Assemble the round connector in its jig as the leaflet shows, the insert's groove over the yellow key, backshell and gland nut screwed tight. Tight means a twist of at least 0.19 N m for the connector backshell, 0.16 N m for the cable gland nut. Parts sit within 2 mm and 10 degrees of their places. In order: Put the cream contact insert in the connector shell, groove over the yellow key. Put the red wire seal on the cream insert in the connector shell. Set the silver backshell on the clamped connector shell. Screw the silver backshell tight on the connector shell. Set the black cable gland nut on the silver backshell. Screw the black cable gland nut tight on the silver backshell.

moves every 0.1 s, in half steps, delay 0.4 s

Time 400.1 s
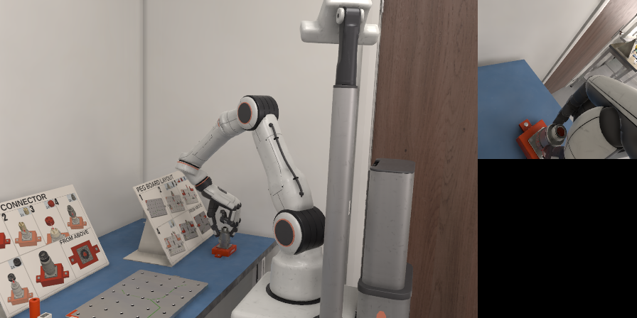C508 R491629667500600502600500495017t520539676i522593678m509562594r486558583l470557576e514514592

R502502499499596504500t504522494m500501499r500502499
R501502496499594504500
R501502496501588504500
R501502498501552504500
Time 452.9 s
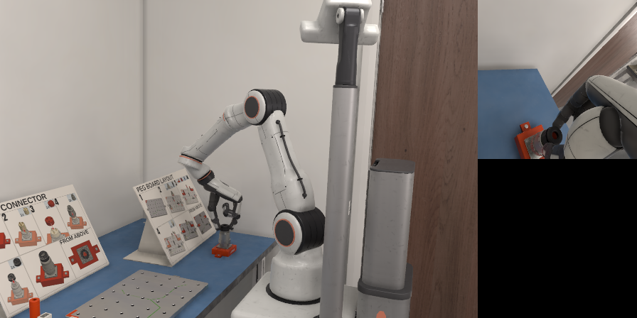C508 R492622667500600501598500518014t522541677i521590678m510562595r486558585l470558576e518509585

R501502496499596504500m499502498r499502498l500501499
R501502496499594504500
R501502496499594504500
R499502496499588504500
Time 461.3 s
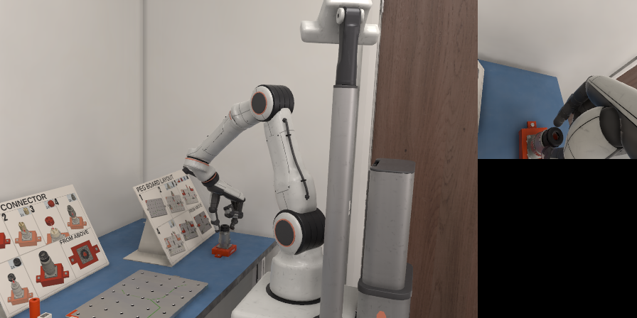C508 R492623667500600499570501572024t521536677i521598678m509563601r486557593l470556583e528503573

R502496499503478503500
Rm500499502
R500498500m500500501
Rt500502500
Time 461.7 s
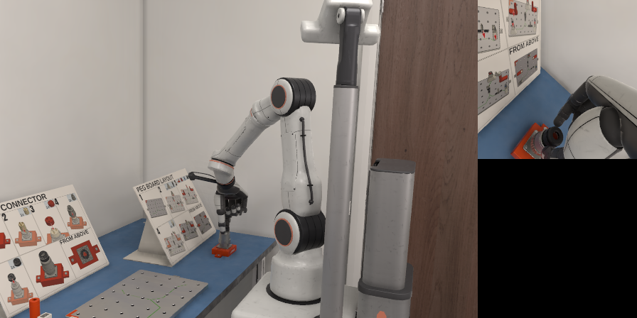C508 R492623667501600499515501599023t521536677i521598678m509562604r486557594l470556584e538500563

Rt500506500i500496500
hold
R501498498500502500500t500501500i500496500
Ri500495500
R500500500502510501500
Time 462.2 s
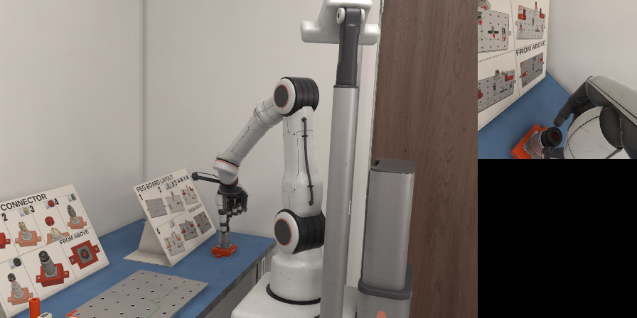C508 R492623667500600500513500599022t521537677i521598678m509561605r486557594l470556585e538500562

R500500500500524500500i500495500
R500500500500548500500t500504499i500498499
R501500498500572500500t501512497i501491497m500500497r500500497l501500498
R501500498500586500500t502520495i502483495m500499495r500500496l501500496
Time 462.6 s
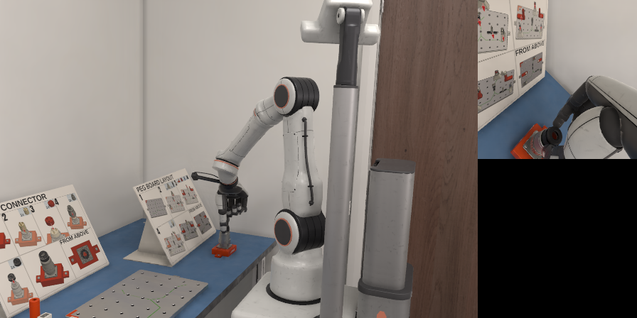C508 R492622667500600500514500599018t521539677i522594678m509562605r486557594l470556585e538500562

R500500500498592499500t503522494i503481494m500500495r500500496
R500500500498594499500m500500495r500500496l501501496
R499500498498594499500t504522494m500500495r500500496l501501496
R499500498498594499500m500500496r500501496
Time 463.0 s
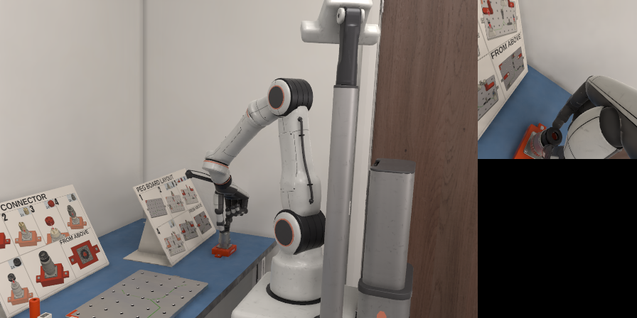C508 R492622667499600501548500588016t521539677i522591678m509562605r486557593l470556584e533501567

R501502498496594499500i502481494m500500496r500501496l500501497
R501502498496596501500m500500496r500501496l500501497
R501502498498596501500m500500496r499501496l500501497
R501502498499596502500m500501496r499501497l500501497
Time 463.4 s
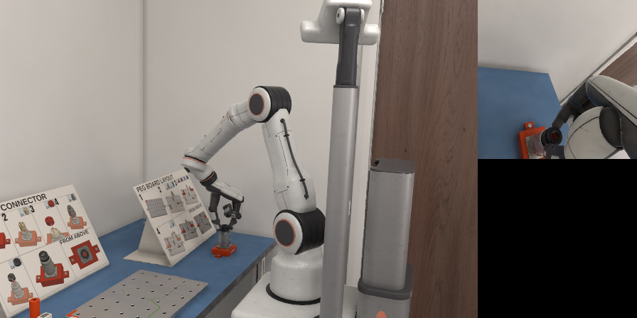C508 R492623667499600502597500526014t520541676i522590677m509562597r486557587l470557578e518510585

R501502498499596504500
R501502498499594504500m500502498r500502498l500501498
R499502498499594504500
R499502498499594504500
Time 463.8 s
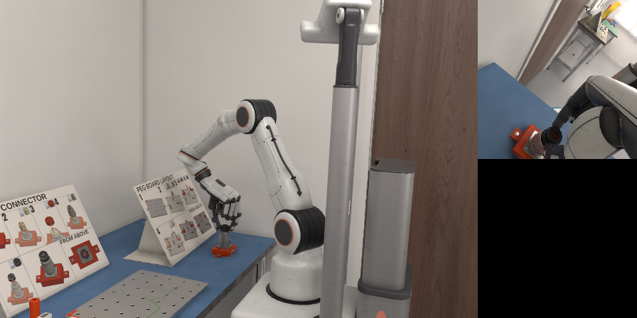C508 R491623667501600501593500463014t521541676i522590677m509562592r486558582l470558575e513517596

R499502498498590506500
R499502498498560506500
R501502496501522504500
hold
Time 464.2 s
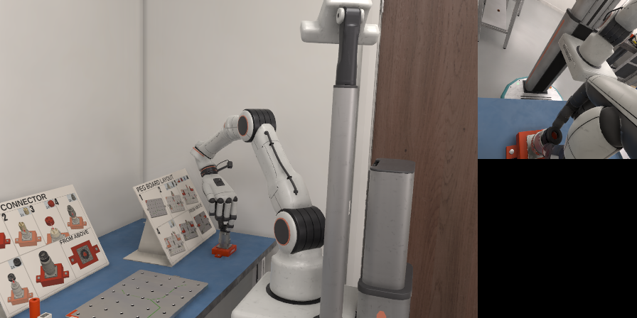C508 R491623667502600501536500407015t522541676i522590677m510564589r486560580l469559572e518525609

hold
R501498498500500500500
hold
hold
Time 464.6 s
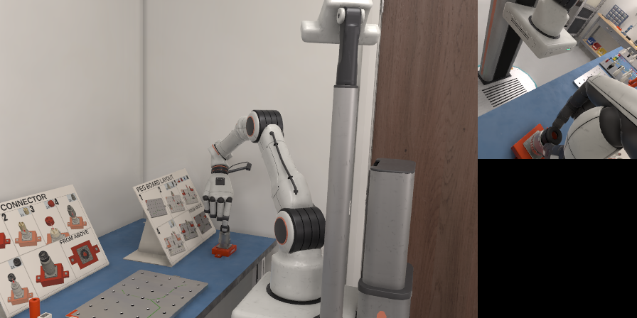C508 R491622667501600500501500400015t522541676i522590677m510564589r486560580l469559572e522524609

hold
Rt502520494i503483495r499501499
R501500498499496502500t501510498i501492498r500501500
R501502496499492502500t500499500i499500500r500499500
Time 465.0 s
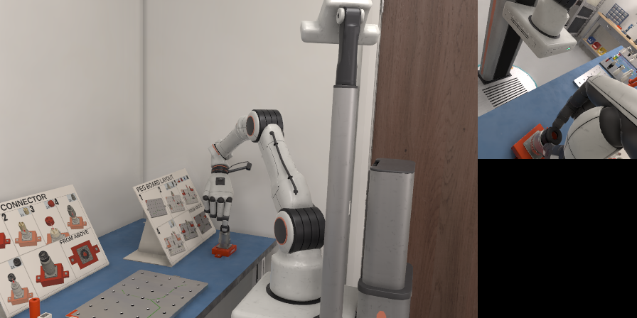C508 R491622667501600500501500400015t522541676i522590677m510564589r486560580l469559572e521524609

R501502496499480502500i500501500r500499500
R501502498500464500500t500499500i500502500
R501502498501434498500t499499500i500502500
R501498498501410498500t500498500i500503500
R501496498501396498500t500498500
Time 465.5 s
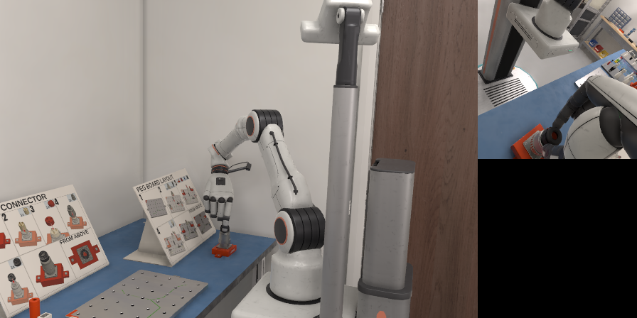C508 R491623666499600500509500400018t522538677i521591678m510564589r486559580l469559572e521524609

R502496499501396498500m500500503r500499502l500499502
R501498498501396496500i500502500m500498509r500499505l501497507
R500496500503394497500m500497511r500499505l500498505
R500496500503396497500m499499508r500499509l501497505
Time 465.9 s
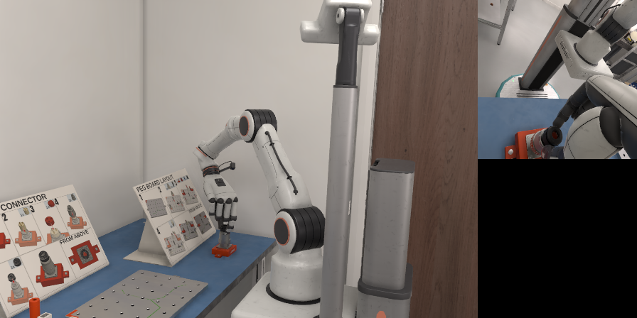C508 R491623666498600500566501424022t522536677i522594678m510564589r486559579l469559572e515522604

R502494501503398497500m499502505l501499506
R500496500502396499500m500500503r500499506
R500496500502396499500i499500500m500500503r500500503l500501504
R499496498502396499500m500500503r500500502l500500502
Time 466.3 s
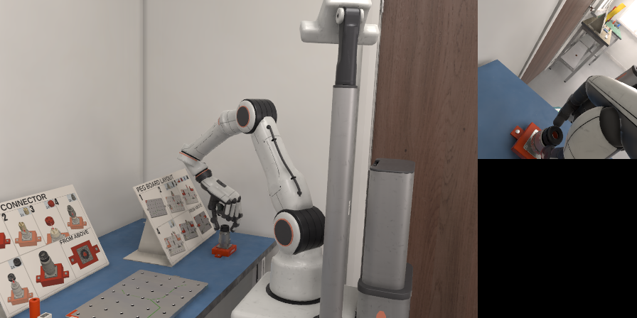C508 R491623667499600500600501493022t522536677i522597678m509561600r486558586l469556578e515513591

R499494498502398501500
R501496498502402501500t499500500m500500502r500500501
R501496498502412501500
R501496498504446501500
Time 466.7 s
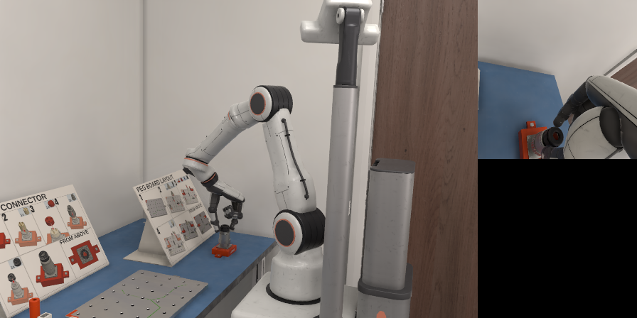C508 R492623667500600499574500567023t522536677i521597678m509562604r486557593l469556584e526504574

R501496498503482503500
hold
hold
Rt500503500i500498500
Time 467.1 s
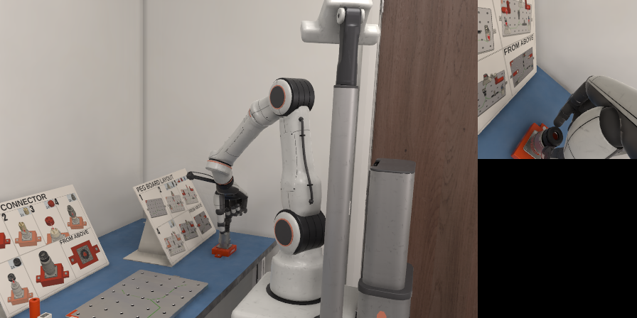C508 R492623667501600499524501597023t521536677i521598678m509562605r486557594l469555584e536501565

Rt500506500i500496500
R500500500501502498500
R500500500501504498500t500501500i500496500
R500500500500514500500i500496500
R502500499499528502500t500500499i500496500
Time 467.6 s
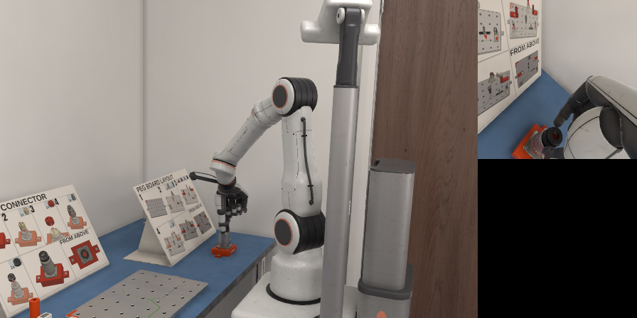C508 R491623667499600500521500598021t521537677i521597678m509561605r486557594l469555584e537500563

R502500501500554500500i500499500
R500500500500580500500t501513497i501490497m500500498r500500498l501500499
R498500499500594500500t502524494i503479493m500500495r500500496l501501496
R501500498498596499500t504532490i505472490r500500496
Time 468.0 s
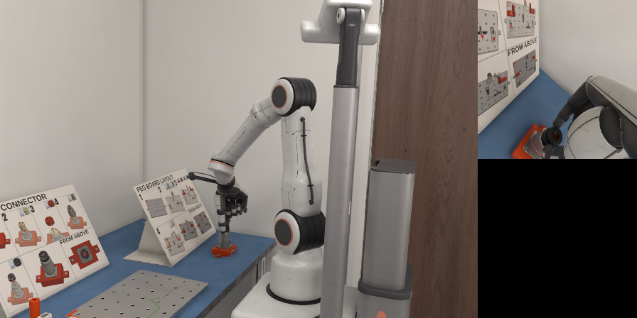C508 R491623667500600500526500597018t521538677i521593678m509562605r486557594l469555584e537500564

R501500498498600499500m500500495r500500496l501501496
R501502498498596499500m500500495r500500496l501501497
R501502498498586499500i503472490r500500496l501501497
R501500498498574501500m500500496r500501496l500501497
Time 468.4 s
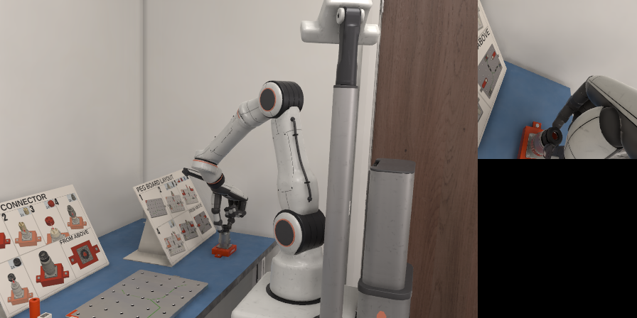C508 R492623667499600501572500569014t520540676i522590677m509562603r486557592l470556583e528503573

R502502499498562501500t505530491m500500496r499501496l500500497
R502502499498552501500m500500496r499501496l500501497
R501500496498546501500m500500496r499501497l500501497
R501502496498544501500
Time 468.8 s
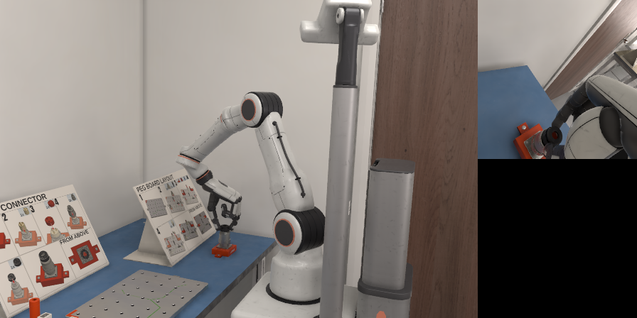C508 R491623667500600502600500504013t520542676i523590677m509562597r486557586l470557578e516511587

R501502496498546501500t508530490m500502498r500502498l500501498
R499502496499548502500
R500502494499548502500
R500502494499546502500i504473490m500500499r499502499
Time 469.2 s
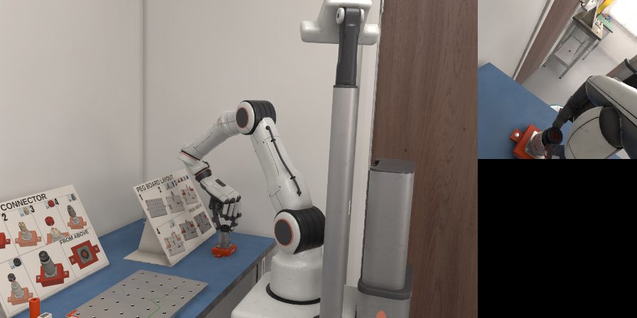C508 R491623667500600501591500459013t518541676i522590677m510562591r486558581l469559574e513518598

R499502496499546502500
R501500498499546502500
R504500499499548502500
R504502499499548502500t511530491
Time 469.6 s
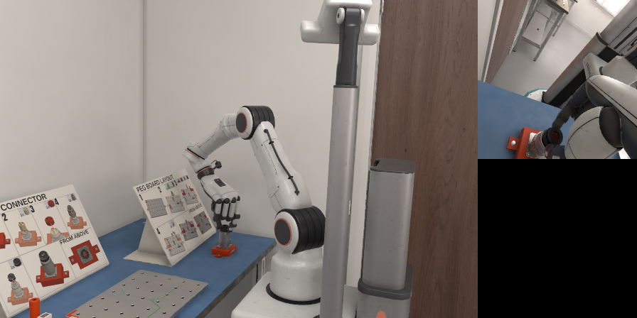C508 R491623667500600501571500430014t516541676i522590677m510564589r486560580l469560572e514522604

R504500499499548502500
R506500502499548502500t515529491
R510500503501546502500
R510500501502542501500
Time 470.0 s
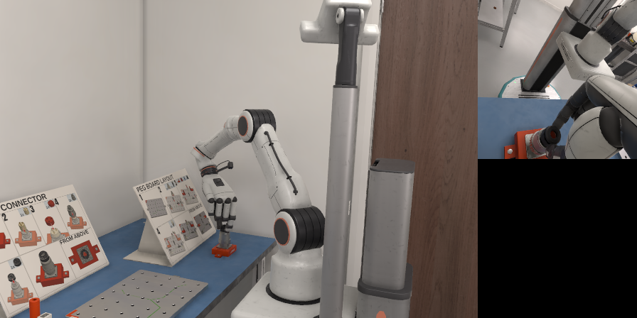C508 R490623666501600501543500410013t514543675i522589677m510564589r485561579l469560572e517524608

R512500501502528501500t516528491i504476492
hold
Rt518528491
hold
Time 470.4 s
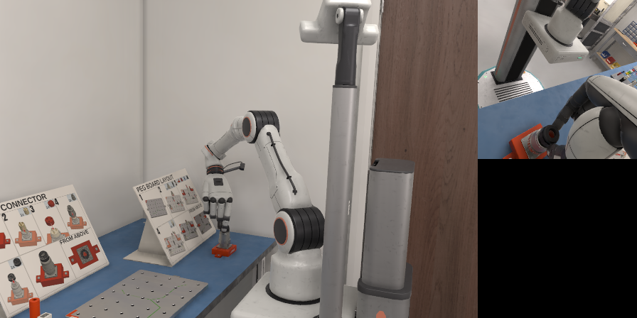C508 R489623666500600500514500401010t514544675i522588677m510563589r485561579l469560572e519524609

R502498499500500500500t510527491i504476491
hold
hold
hold
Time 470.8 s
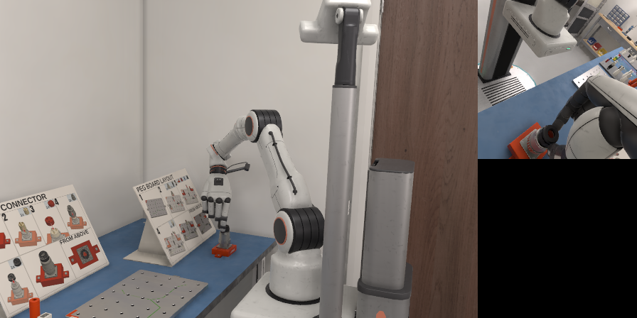C508 R489623666500600500502500400009t514545675i522587677m510563588r485561579l469560572e521524609

R516500501502498501500t507522493i503481493
R523500500502492501500t503509498i501492498
R523500500501480498500t501500500i501500500
R520500502501464496500t501499500i500500499
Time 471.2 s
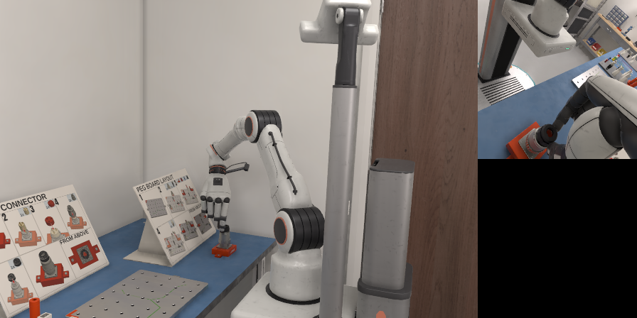C508 R488623666500600500502500400007t515546675i522585676m510563588r485561579l469560572e521524610

R514500502501440498500t503500500i500500499
R506500500501416498500t504501499i500499499
R502500499501408498500t504499500i501501500m500500501r500500501l500500501
R502498499501406496500t506497500i500505500m500500503r500499502l500499502
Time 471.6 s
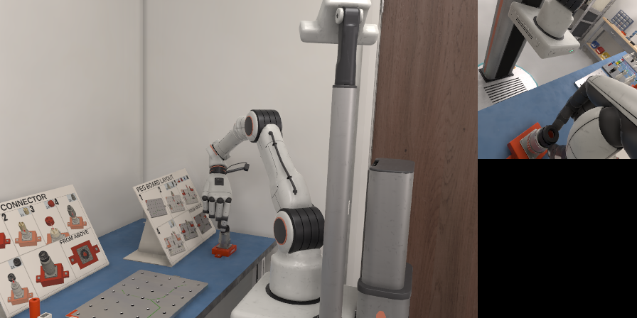C508 R490623666499600500509500400011t512543675i522588677m510563589r485561579l469560572e520524609

R502498499501406496500t507497501i500507501m499497510r500497508l501497507
R501496498501406496500t507497501i499505501m499498512r500498505l502495507
R501496498501406496500t503499501m499499510r501496506l501498507
R501496498501406498500t500500501i500499500m500501506r501497505l500501504
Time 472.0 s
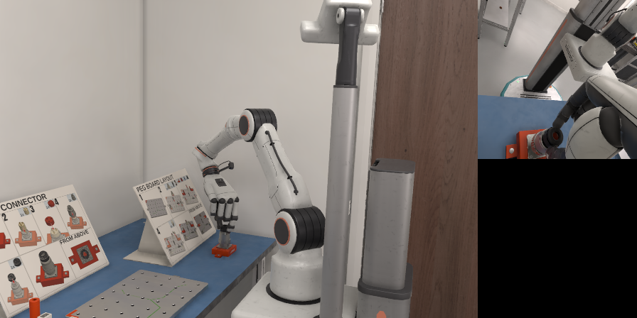C508 R492623667498600500568501427018t515538675i522592677m510563589r485561580l468560573e514521603

R500496500501406498500t499501500i500499500m500500503l500501504
R498496499502416499500m500501503r500500503
R499498498502446499500
Rr500501502l501499501
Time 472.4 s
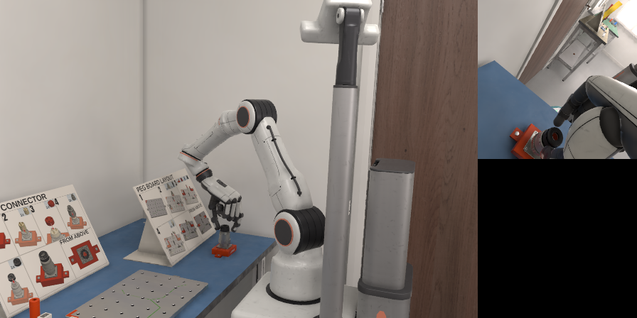C508 R492623667499600500598500481023t523535677i521598678m509561601r486557587l469555580e515515593

R501500498502498501500
R501498498r499501502
Rt500502500i500498500
Rt500505500i500495500
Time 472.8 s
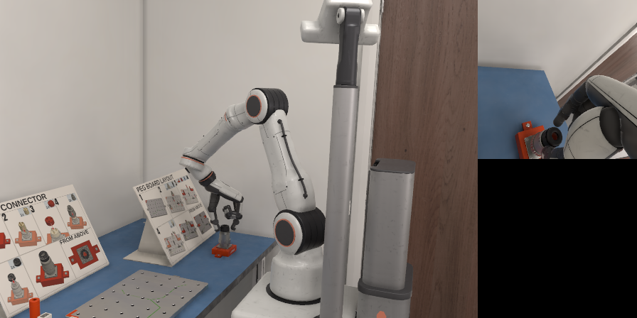C508 R492623667500600500592500540023t522536677i522598678m509562605r486556592l469556584e521507581

R501498498
R501498498499502502500t500499500i500495500
R500498500499504502500i500495500
R500498500500514500500i500495500
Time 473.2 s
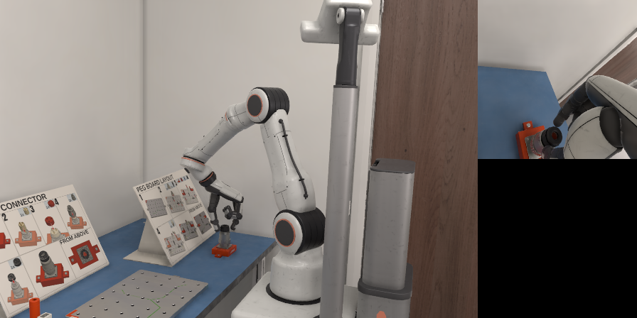C508 R492623667500600500592500540022t522536677i522598678m509562605r486557594l470555585e521507580

R501498498500528500500t500506499i500495499r500501500
R501500498500556500500t501518496i502484495m500500496r500501497l500501497
R501500496500580500500t502528492i504474490r500500496l501500496
R501502498500574500500t504531490i504472489m500500495r500500496l501501496
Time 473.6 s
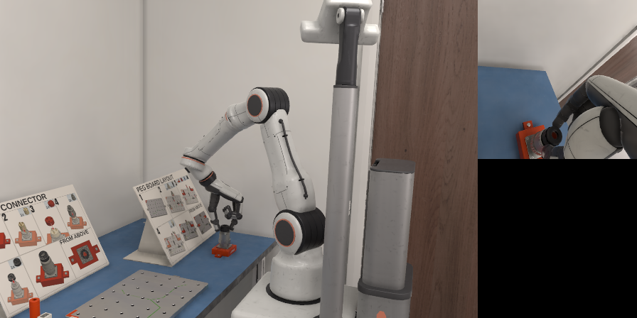C508 R492623667499600500592501538018t522538677i522592678m509562605r486557594l470555585e521507581

R501500498499560502500t507531490i504472489m500500495r500500496l501501496
R499500496498550501500i504473490r500500496l501501496
R499500496498546501500t513530491m500500496r500501496
R500500500499534502500t514530491m500500496r500501496l500501497
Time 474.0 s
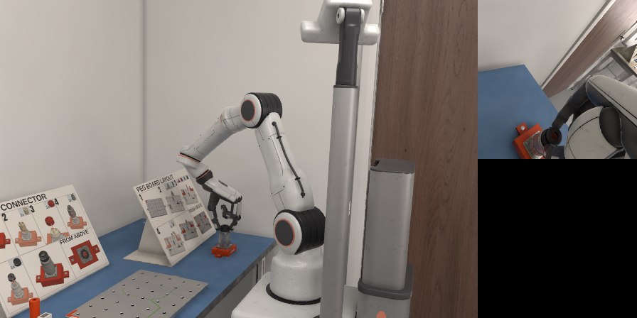C508 R492623667500600501600500500014t519540676i522589678m509562602r486557591l470556582e516512589

R503500503499522502500
R503500505500518500500m500500496r500501496l500501497
R503500505500516500500
R503500505502516501500t516528491m500501496r500501497l500501497
